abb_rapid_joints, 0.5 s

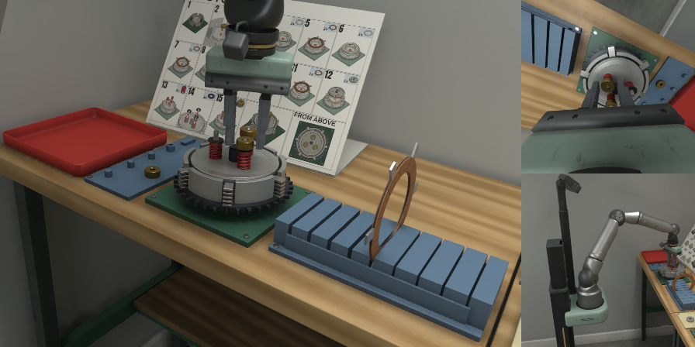R joints -39 33 -35 85 20 68 154, 580 152 108, 0 0 -100, -45 89 0, 32. Torso joints 441. Camera 23 -224 372, 77 48 -43, 55 -83 7
MoveAbsJ [-39.4,33.2,-35.0,85.4,19.9,67.9,154.3], vmax, fine, tool0;
g_MoveTo 32.2;
Set_torso [441.2];

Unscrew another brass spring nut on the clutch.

MoveAbsJ [-41.4,34.0,-38.4,85.4,22.1,68.4,168.9], vmax, fine, tool0;
